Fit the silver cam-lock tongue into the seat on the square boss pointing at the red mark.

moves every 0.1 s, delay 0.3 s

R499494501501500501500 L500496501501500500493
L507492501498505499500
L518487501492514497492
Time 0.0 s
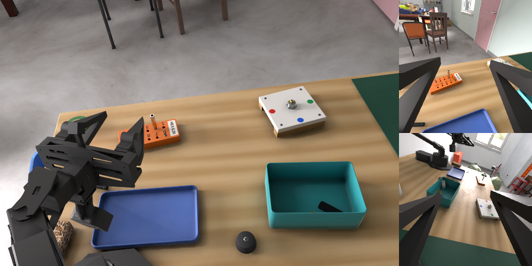C547 R597595359403521492485464592066 L461593347532518593595496468066

R499494501 L529481501486523496500
L537478499481529496493
L540478497478532497500
L540480496476533499493
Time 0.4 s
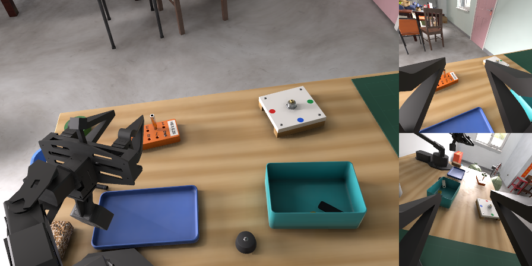C547 R597596359403522492485464592066 L464592347539522589592493461053

L537484496475532502500
L533488497474531504494
L531492497473530506500
L530496498473529509493
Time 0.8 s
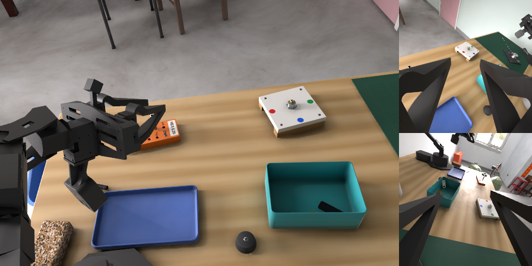C547 R597596359403522492485464592066 L477587345567540562573476437039

L529500498473528512500
L529504499473527514500
L528508500474526517500
L528511501475525520500
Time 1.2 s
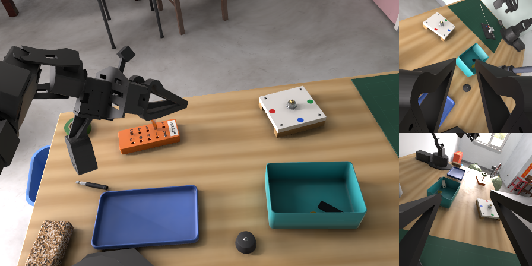C547 R597596359403522492485464592066 L487586344578559522553458426025

L529515500477524524500
L530519500479523526500
L531523499481522529500
L532527499483521531500
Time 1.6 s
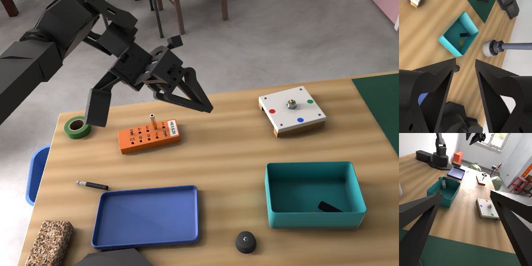C547 R597596359403522492485464592066 L496590343564574480542444428025

L533530497487520533500
L534533494490519534500
L535537491494518535500
L536541488497518536500
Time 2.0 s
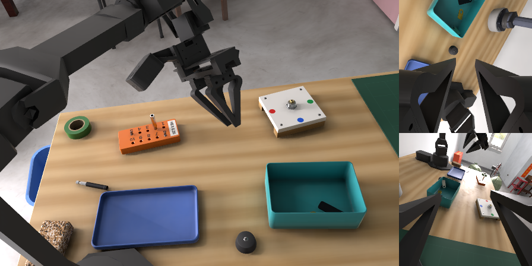C547 R597596359403522492485464592066 L506599342529582450545443431025

L534542486501517535500
L531540484503516532500
L524535485505513526500
L517530487505510521500
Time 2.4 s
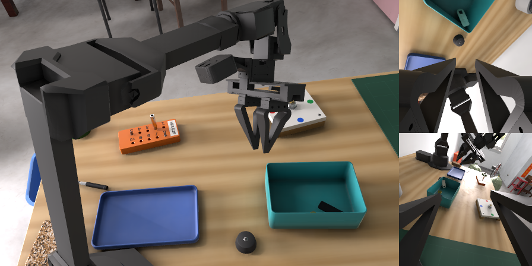C547 R597596359403522492485464592066 L517613339484581443552457426025

L510524490504507515500
L505517493503504510500
L502510496502503505500
L501503499502501502500
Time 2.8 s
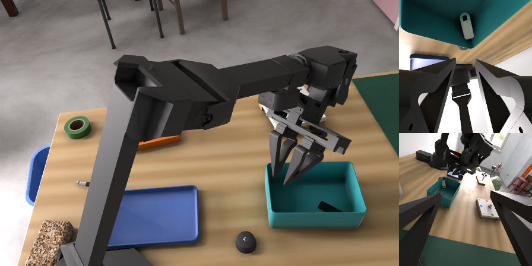C547 R597596359403522492485464592066 L524626333453573451551477417025

hold
hold
L503499497502500497500
L503501494503500495500
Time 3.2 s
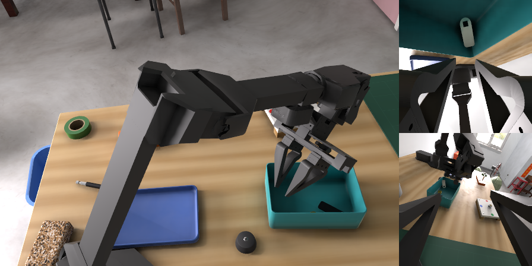C547 R597596359403522492485464592066 L525630331446570454549482415025

L503509491
L502514491502500497500
L502512494
L501509497
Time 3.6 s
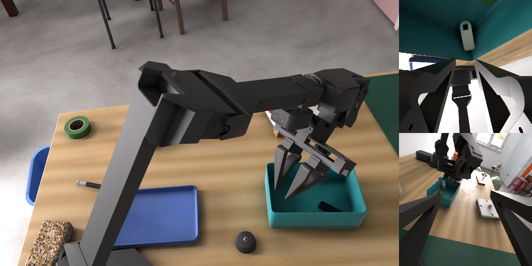C547 R597596359403522492485464592066 L525632330447571454549482415025

L501505499500500499500
hold
hold
hold
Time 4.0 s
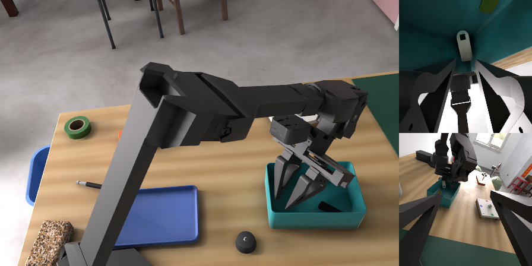C547 R597596359403522492485464592066 L525637329448573455549482415025

L501502499
L500506499501500499500
L500510499501501499500
L500511498
L500509498
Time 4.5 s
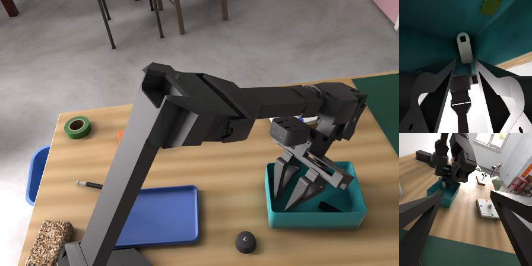C547 R597595359403522492485464592066 L525638329448572455549482415025

L500507498
L500504499
hold
hold
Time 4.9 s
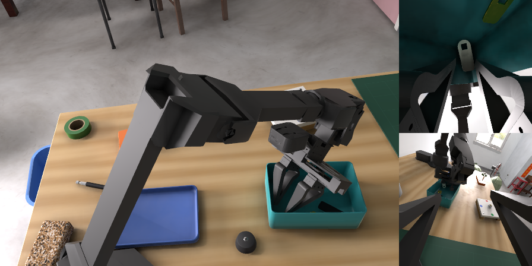C547 R597595359403522492485464592066 L524641328448573456549483414025

hold
L501500499
L501501499
L501503499
L501505499
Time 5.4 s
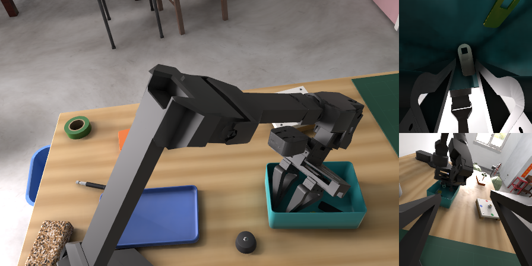C547 R597595359403522492485464592066 L524642328448573456549483414025

L501505499
L501505499
hold
hold
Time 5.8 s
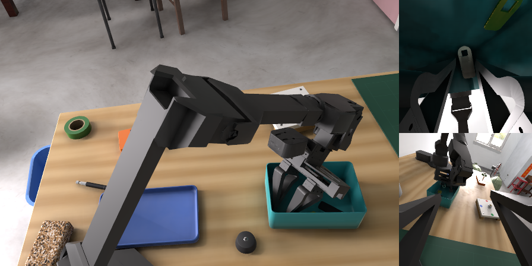C547 R597595359403522492485464592066 L524644328448573456549483414025

hold
L501499499500501500474
hold
hold
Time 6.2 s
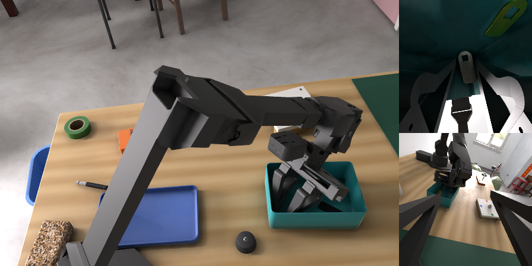C547 R597595359403522492485464592066 L524645328448573456549483414025

L501498500
hold
hold
L502489501
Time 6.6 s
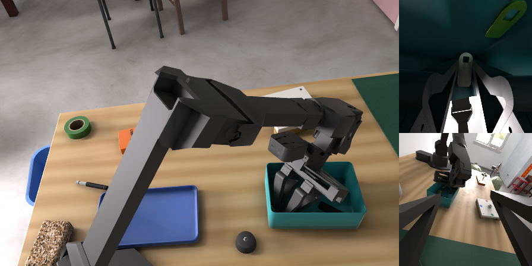C547 R597595359403522492485464592066 L524646328447573456548483414017

L502479502500501499500
L503464503500501498500
L506450507501501495500
L510441519503501488500
L514442533505501481500
L516452548508501474500
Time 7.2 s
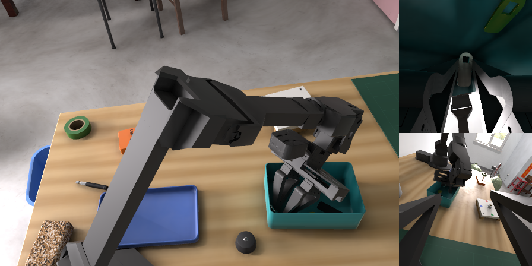C547 R597595359403522492485464592066 L524643328446571455548483414017

L517464560510500469500
L519474567513500465500
L521480570515500463500
L522483571516500462500
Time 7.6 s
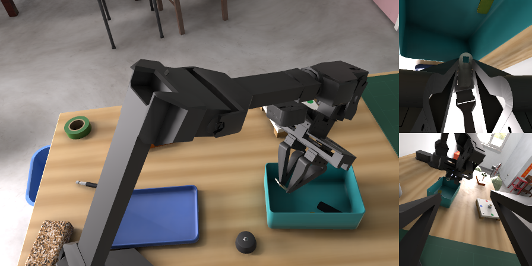C547 R597595359403522492485464592066 L527630335455578457544477413017

L523483571518500462500
L523484572518499463500
L523485573518497466500
L521487569517496470500
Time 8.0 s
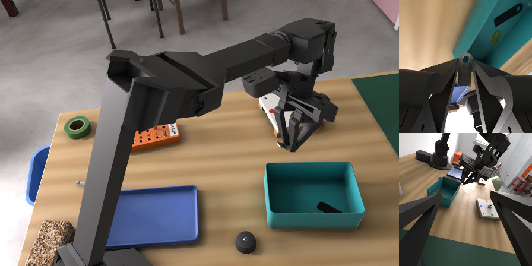C547 R597595359403522492485464592066 L533628355486593466533472410017

L518494562514496476500
L514502552510496483500
L511504543507496487500
L507506532
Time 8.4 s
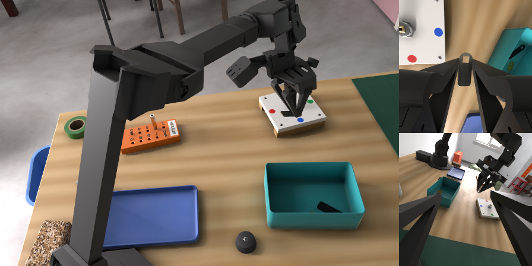C547 R597595359403522492485464592066 L539627377521596481524476406017

L504506522503497495500
L503502514502498497500
hold
hold
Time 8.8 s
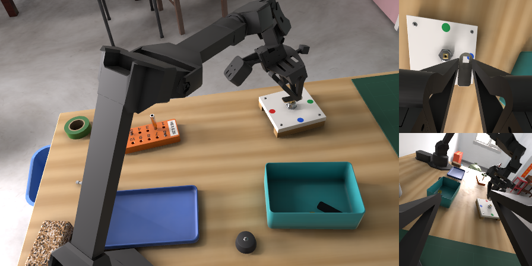C547 R597595359403522492485464592066 L543630391536593489524479405017

hold
L500489507505499497500
L498487509507499496500
L496488510508499495500
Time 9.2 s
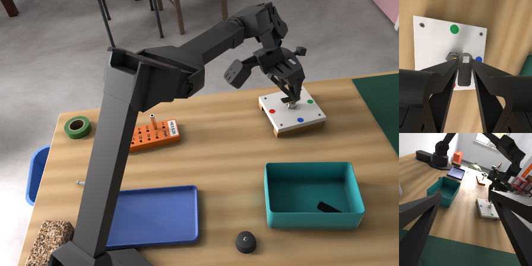C547 R597595359403522492485464592066 L543633393537592489526479406017

L496486510508499495500
L497484510
L500484508506499496500
L501483505
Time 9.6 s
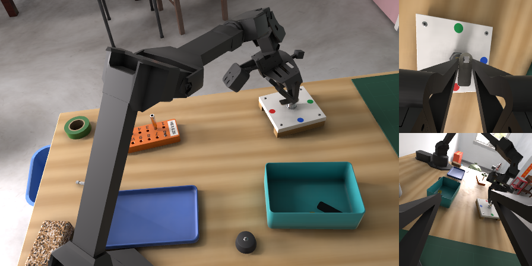C547 R597595359403522492485464592066 L542636395538592492525482405017

hold
hold
hold
L502488507504499498500
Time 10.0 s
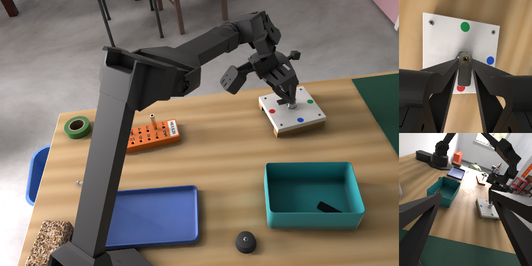C547 R597595359403522492485464592066 L541637396539592495526484405017

L502495509503498499500
L505499504502499499500
L507501498500500499500
L504504496499501500500
L501506495498501501500
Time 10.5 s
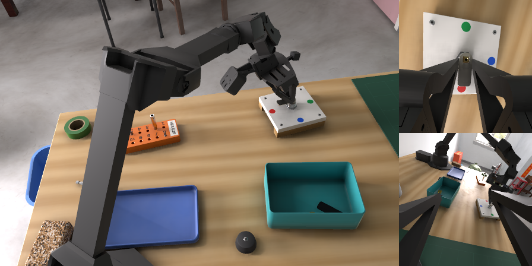C547 R597595359403522492485464592066 L541637397539592496526484405017

L500507495
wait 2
L501495495501501500500
L502486494502501499500
L502484494
hold
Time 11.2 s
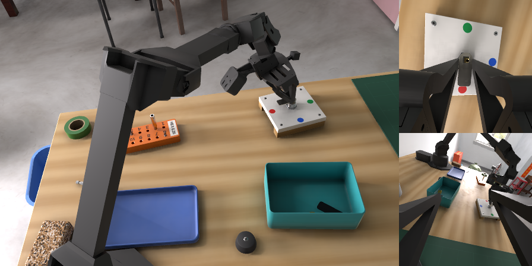C547 R597595359403522492485464592066 L541637397540592496527484405017

hold
hold
L503488498
L503493498502502499500
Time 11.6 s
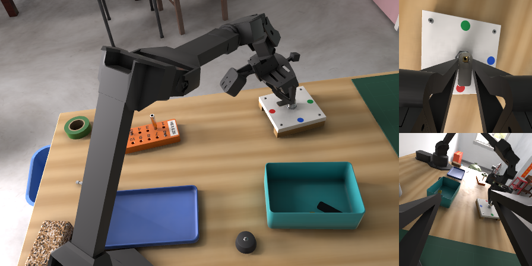C547 R597595359403522492485464592066 L541638396540592496527484405017

L503497498501502500500
L503501497
L503503497500501500500
L502505497499501501500
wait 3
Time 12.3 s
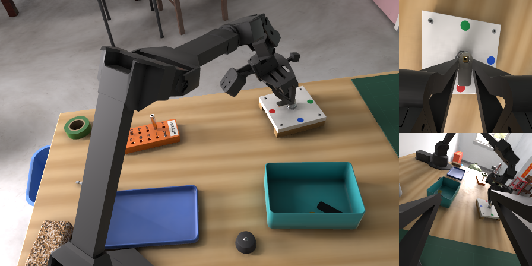C547 R597595359403522492485464592066 L541638396540592496526485405017

hold
L504491501501500500500
L506481505503500499500
L506482505504501502500
L506486505504502505500
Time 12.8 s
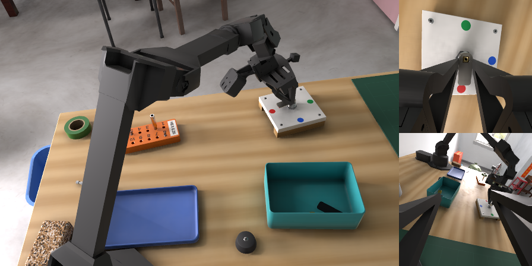C547 R597595359403522492485464592066 L541638396540592496526485405017

L505491503504502508500
L504494502504502509500
L503493502504501507500
L502492502504501505500
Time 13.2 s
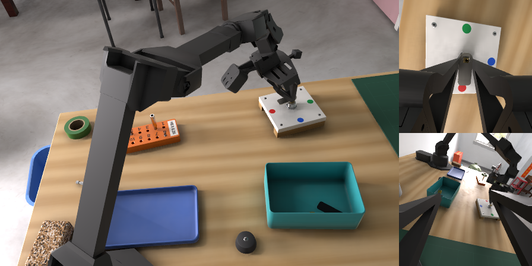C547 R597595359403522492485464592066 L541636397537593497526487404017

L502492503503501503500
hold
L503491503
hold
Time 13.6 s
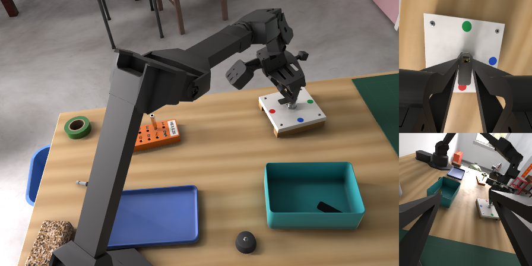C547 R597595359403522492485464592066 L542637396528596499526492404017

hold
L503491502
L503492501501500499500
L502494501501500500500
L502496501
L502498501500500500500
L503499501
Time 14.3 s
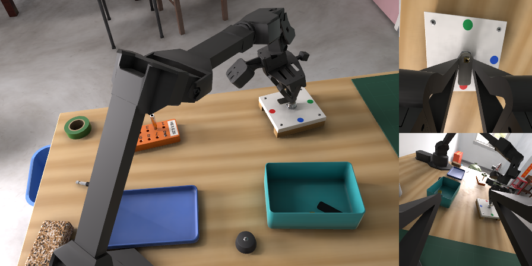C547 R597595359403522492485464592066 L541637397526597499525493404017

hold
hold
L502499500500500500500
L502499499
L502499497499501500500
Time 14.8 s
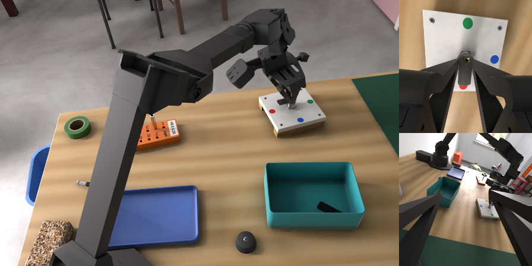C547 R597595359403522492485464592066 L541637397525597499526492404017

hold
L503499496499501501500
L503498497
L503497497500501500500
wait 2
L503497499
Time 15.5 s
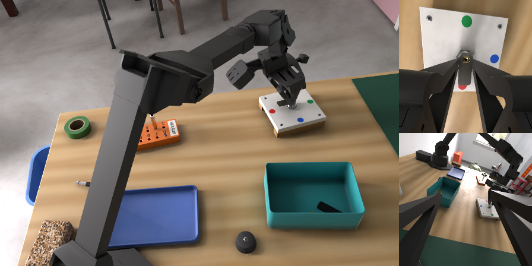C547 R597595359403522492485464592066 L541638396524597498525491404017

L502498501500500500500
L502499501
L502500501
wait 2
L501499500500500500510
L500498500500500500517
L500496500
L500490500501500500508
L499482500
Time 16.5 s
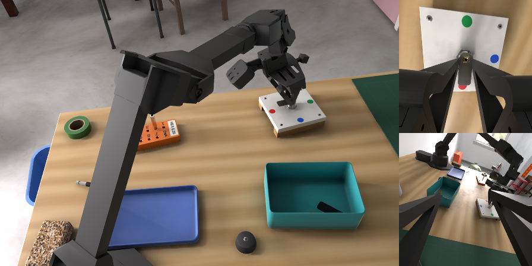C547 R597595359403522492485464592066 L541638396524597497525491404018

L498472501
L496456500
L493440500
L489428498
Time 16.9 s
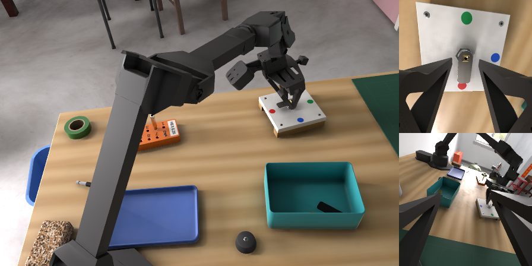C547 R597595359403522492485464592066 L540639396523597496525490404035

L485425495
L484432492
L485443490
L489459491
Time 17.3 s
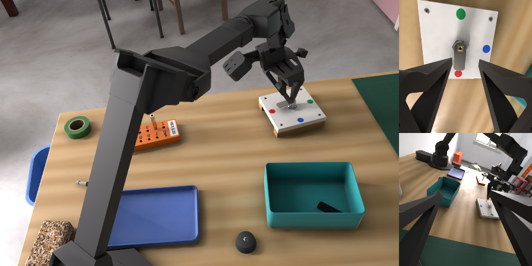C547 R597595359403522492485464592066 L538631394521598494525489404035

hold
hold
hold
L498482500
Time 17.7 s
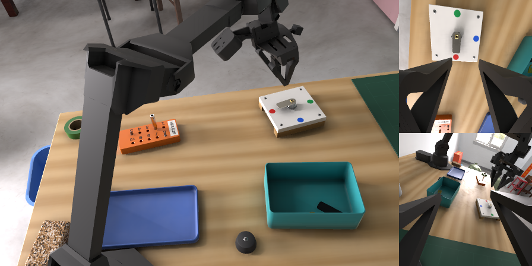C547 R597595359403522492485464592066 L534617391522597496525490404035

hold
hold
hold
hold
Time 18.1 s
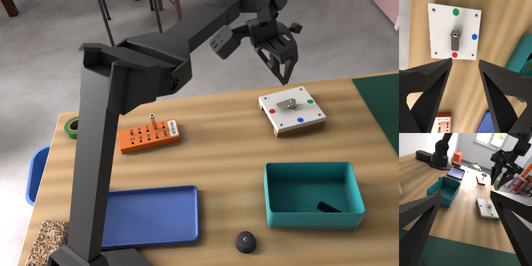C547 R597595359403522492485464592066 L533616391522597495525490404035

hold
hold
hold
hold
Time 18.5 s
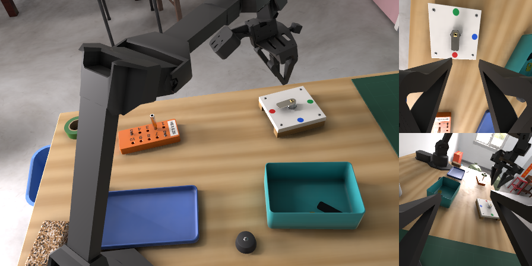C547 R597595359403522492485464592066 L533616391522597495525490404035

done
